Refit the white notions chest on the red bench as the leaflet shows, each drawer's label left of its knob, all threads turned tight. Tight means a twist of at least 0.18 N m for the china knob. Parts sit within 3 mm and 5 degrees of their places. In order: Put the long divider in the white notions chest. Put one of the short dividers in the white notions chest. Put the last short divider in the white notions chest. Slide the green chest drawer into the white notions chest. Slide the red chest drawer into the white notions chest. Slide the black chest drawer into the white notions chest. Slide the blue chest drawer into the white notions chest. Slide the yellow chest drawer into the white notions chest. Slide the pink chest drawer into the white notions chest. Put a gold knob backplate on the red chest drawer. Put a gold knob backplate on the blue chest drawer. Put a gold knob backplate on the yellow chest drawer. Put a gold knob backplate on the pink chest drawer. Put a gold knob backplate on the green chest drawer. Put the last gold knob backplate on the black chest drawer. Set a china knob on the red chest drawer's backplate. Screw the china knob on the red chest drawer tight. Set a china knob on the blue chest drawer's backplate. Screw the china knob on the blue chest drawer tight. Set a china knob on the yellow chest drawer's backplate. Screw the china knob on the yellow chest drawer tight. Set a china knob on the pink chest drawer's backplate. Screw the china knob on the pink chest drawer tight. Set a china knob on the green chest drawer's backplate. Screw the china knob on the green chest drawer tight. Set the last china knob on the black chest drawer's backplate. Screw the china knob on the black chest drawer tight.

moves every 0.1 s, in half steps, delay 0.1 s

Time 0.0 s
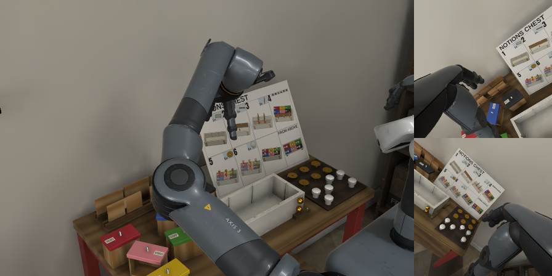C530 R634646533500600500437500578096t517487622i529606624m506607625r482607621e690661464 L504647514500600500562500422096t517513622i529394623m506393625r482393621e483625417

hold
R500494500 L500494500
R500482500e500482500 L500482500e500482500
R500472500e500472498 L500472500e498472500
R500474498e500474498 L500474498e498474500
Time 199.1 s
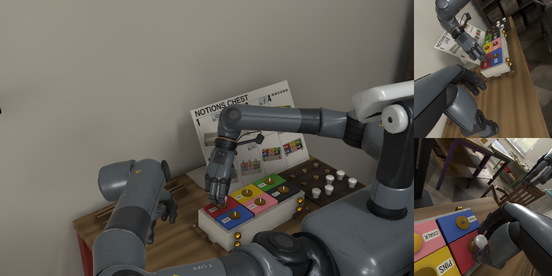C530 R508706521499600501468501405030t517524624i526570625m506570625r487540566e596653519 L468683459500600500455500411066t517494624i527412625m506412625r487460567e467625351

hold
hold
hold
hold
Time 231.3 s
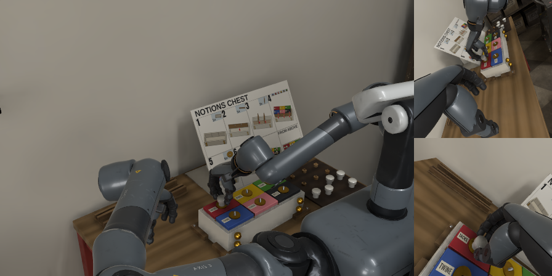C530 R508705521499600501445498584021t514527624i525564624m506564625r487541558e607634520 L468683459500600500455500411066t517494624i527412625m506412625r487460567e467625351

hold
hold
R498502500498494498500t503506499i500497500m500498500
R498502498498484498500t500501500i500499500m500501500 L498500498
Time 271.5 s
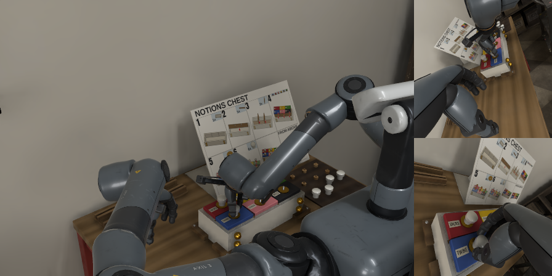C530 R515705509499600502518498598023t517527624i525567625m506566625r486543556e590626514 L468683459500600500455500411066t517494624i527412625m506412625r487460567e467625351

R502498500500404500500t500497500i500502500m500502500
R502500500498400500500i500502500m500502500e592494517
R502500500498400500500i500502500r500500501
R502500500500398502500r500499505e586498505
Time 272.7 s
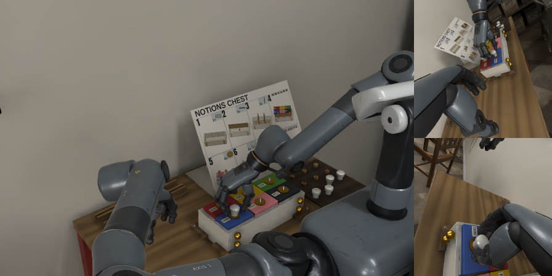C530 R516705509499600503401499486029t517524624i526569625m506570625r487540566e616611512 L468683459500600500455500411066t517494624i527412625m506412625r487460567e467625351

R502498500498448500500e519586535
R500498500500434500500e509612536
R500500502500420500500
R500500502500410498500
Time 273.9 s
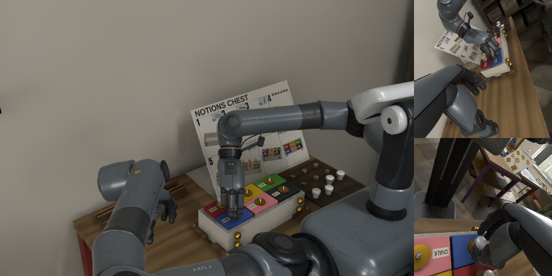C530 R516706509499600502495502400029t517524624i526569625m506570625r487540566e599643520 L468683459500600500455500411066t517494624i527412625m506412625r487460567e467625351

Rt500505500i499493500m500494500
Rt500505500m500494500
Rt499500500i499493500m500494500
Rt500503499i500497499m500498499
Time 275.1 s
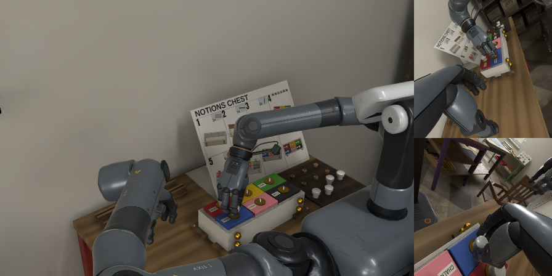C530 R516706510500600503441502419021t517527623i525564625m506564625r487541561e612639521 L468683459500600500455500411066t517494624i527412625m506412625r487460567e467625351

R500502500500578502500r500501497e535430483
R500502498500560502500e509426478
R500502500500548500500e491420474
R502502502502546500500r500501499
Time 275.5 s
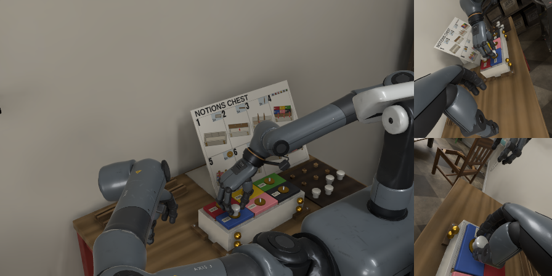C530 R516705510500600502406500465021t517527624i525564625m506564625r487541558e620624518 L469683459500600500455500411066t517494624i527412625m506412625r487460567e467625351

R502502500502546500500
R502502498500550500500
R500502500498554500500
R500502502500556502500
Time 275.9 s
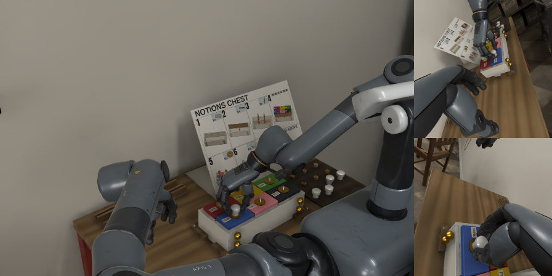C530 R516705509500600503400500499021t517527624i525564625m506564625r487542557e619615514 L468683459500600500455500411066t517494624i527412625m506412625r487460567e467625351

R500502502500564502500
R500502502500584500500e478528511
R500502502500600500500e446512504
R498502502502606500500
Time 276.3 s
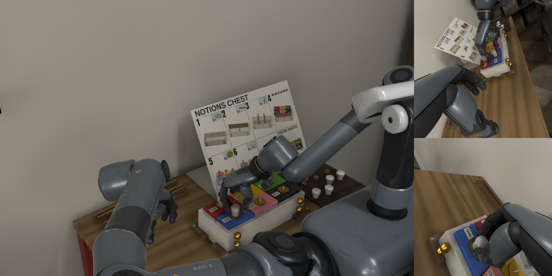C530 R516705509500600502412499548021t517527624i525564625m506564625r487542557e619623517 L468683459500600500455500411066t517494624i527412625m506412625r487460567e467625351

R500502502502606500500e408504493
R500502502500606500500
R500502500500606498500e405510481
R500502500500606498500
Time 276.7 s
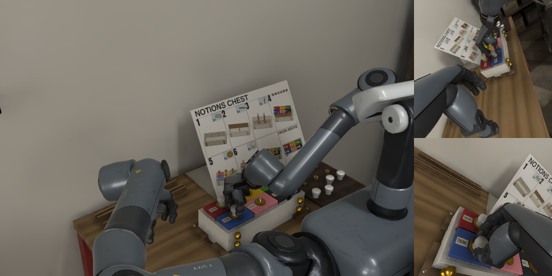C530 R516705509498600501473498596021t517527624i525564625m506564625r487542557e601624516 L468683459500600500455500411066t517494624i527412625m506412625r487460567e467625351

R500502498502590498500
R502502498500548498500
R502502498500514498500
hold
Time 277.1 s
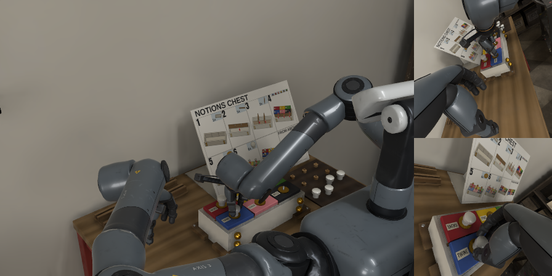C530 R515705509499600502532498595021t516527624i525564625m506564625r487542557e587627513 L468683459500600500455500411066t517494624i527412625m506412625r487460567e467625351

Rt503508498r500501499
R502502500498498498500t501505499i500496499m500497499
R500500500498492498500t500501500i500499500m500499500r500499500
R500500500500478500500t499499500i500501500m500501500r500499501e514490502
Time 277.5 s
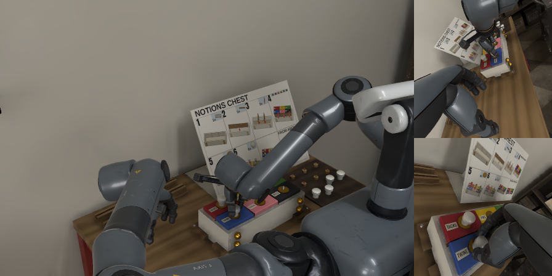C530 R516705509499600502532498595021t518527623i525564625m506564625r486543556e587627513 L468683459500600500455500411066t517494624i527412625m506412625r487460567e467625351

R500500498500454500500t499499500i500502500m500502500
R500500498500430500500t499498500i500502500m500503500
R502500500500412500500t500497500i500502500m500503500e573484518
R502500500498402500500t500496500i500503500m500504500
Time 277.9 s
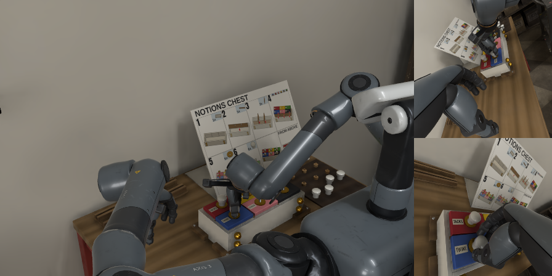C530 R515705509500600502499498600025t517525624i525566625m506566625r487542557e594625515 L468683459500600500455500411066t517494624i527412625m506412625r487460567e467625351

R502498500498398500500t500498500
R502498500500398500500t500501500i500503500r500499504e590498509
R502498500500398500500r500498506
R502500500498402500500i500501499r500498506e560490496
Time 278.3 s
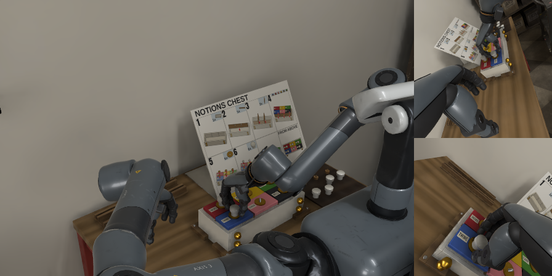C530 R516705509500600502431498572031t517522624i526569625m506570625r487542558e613623518 L468683459500600500455500411066t517494624i527412625m506412625r487460567e467625351

R500500500498410500500r500499505
R500500500498416500500e499446480
R500500504498432500500r500500502
R498496506500450502500m500500499e473452477
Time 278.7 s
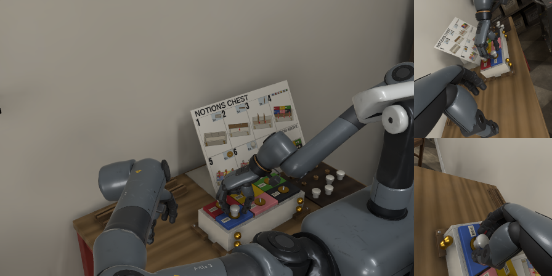C530 R517706509501600502401500510030t517524624i526570624m506570625r487540565e619617515 L469683459500600500455500411066t517494624i527412625m506412625r487460567e467625351

R498498504500460502500e488494496
R500498500500460500500r500500501e507536516
R502498498500456500500e517568531
R502498500500442498500e515598536
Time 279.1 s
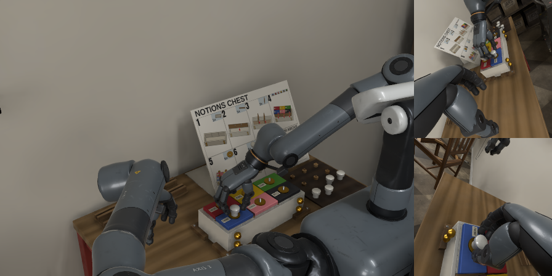C530 R516705510499600502403499476030t517524624i526570624m506570624r487540566e617615514 L468683459500600500455500411066t517494624i527412625m506412625r487460567e467625351

R500498502500426498500e497606532
R500500500500416500500
R500500500500406500500i500499500
R500502500500400498500e420548501
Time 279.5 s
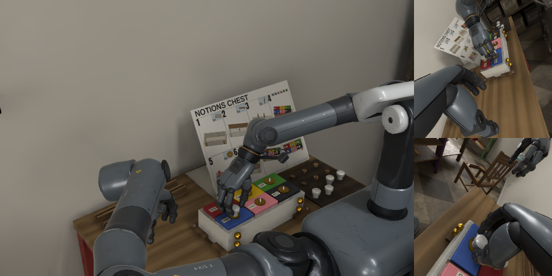C530 R516705510500600503427502431030t517524624i526570624m506570624r487540567e616635521 L468683459500600500455500411066t517494624i527412625m506412625r487460567e467625351

R500502500500398498500
R500502500500416500500e424516488
R500500500500458500500
R500498500502488498500
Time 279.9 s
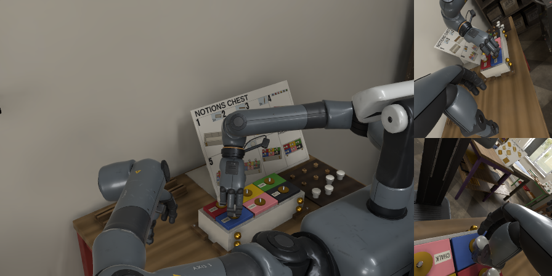C530 R517706510499600501489501401029t517524624i526569624m506570624r487540567e600643520 L468683459500600500455500411066t517494624i527412625m506412625r487460567e467625351

hold
hold
hold
Rt500503500i500499500m500499500
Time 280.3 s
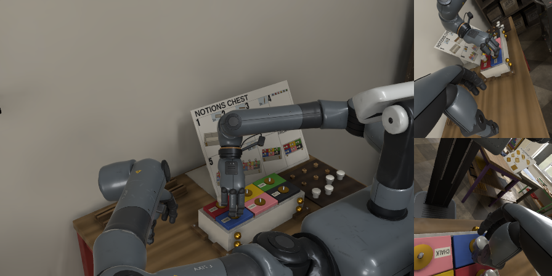C530 R517706510500600502495502400029t517524624i526569624m506570624r487540567e598643519 L468683459500600500455500411066t517494624i527412625m506412625r487460567e467625351

R500500500t500505500i500496500m500496500
Rt500505500
Rt500505500i500496500m500496500
Rt500501500i500501500m500501500
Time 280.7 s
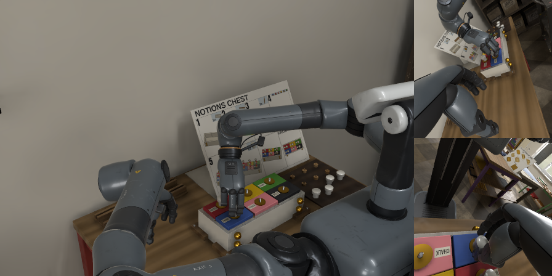C530 R517706510500600502495502400023t517527624i525566625m506567624r487540567e598643519 L468683459500600500455500411066t517494624i527412625m506412625r487460567e467625351

Rt500504499i500499500m500499500r500500499
Rt501508498i500497499m500497499r500500497
Ri500496499m500496499
R500500500500504500500t500508498i500495499m500495499r500500497
R500500500500526500500r500500497
R500500498500552500500r500500497
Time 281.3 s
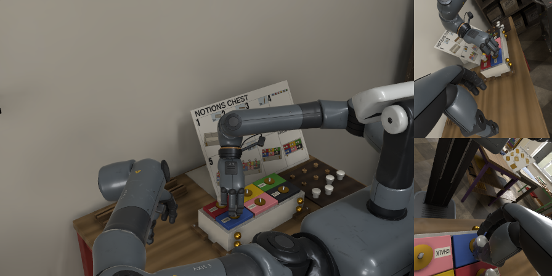C530 R517706510500600502491502400021t517529624i525566624m506566625r487540563e598643519 L468683459500600500455500411066t517494624i527412625m506412625r487460567e467625351

R500502498500576500500t501508498r500500497
R500502498500594502500e580462505
R500500500500598502500i500497499r500501497
R500500500502596500500
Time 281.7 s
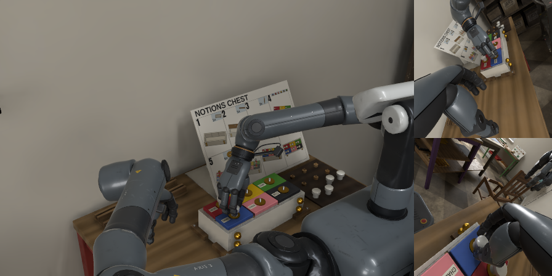C530 R517706510500600503435502424021t516529624i525565624m506566625r487540560e612638521 L469683459500600500455500411066t517494624i527412625m506412625r487460567e467625351

R498502500500580500500e534436485
R498502500500560502500r500501499e509428480
R500502500500550502500e493420474
R500502502500546500500e483422469
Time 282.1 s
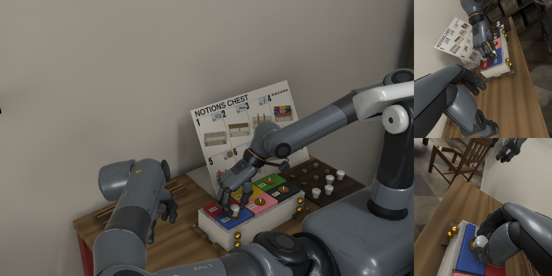C530 R516705510500600503405500469021t516529624i525565624m506566625r487541558e620624518 L469683459500600500455500411066t517494624i527412625m506412625r487460567e467625351

R500502502500546500500t502508498r500501499
R500502500500550500500
R500502500500552500500
R500502502500554502500
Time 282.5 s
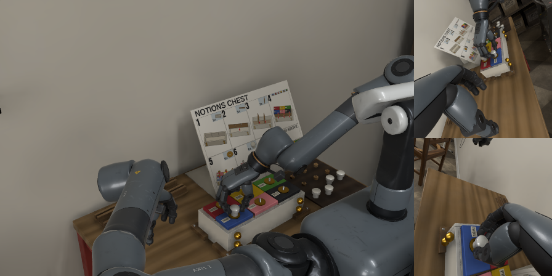C530 R516705509500600502400500504021t517529623i525566624m506566625r486542557e618614514 L468683459500600500455500411066t517494624i527412625m506412625r487460567e467625351

R500502502500562502500
R498502502500582500500
R498502502500600500500e450520508
R498502502500606500500
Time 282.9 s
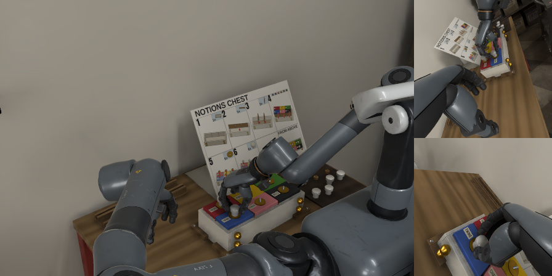C530 R516705509500600502416499555021t517529623i525566624m506566625r486542557e619623517 L468683459500600500455500411066t517494624i527412625m506412625r487460567e467625351

R498502502502606500500e410500493
R500502502502606500500
R500500502502606498500e405508481
R500502502500606498500
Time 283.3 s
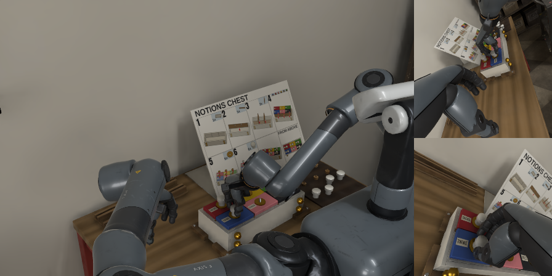C530 R515705509498600502480498598021t517529623i525566624m506566625r486542557e601624516 L468683459500600500455500411066t517494624i527412625m506412625r487460567e467625351

R500502500500594498500
R500500500500554498500e458512487
hold
hold
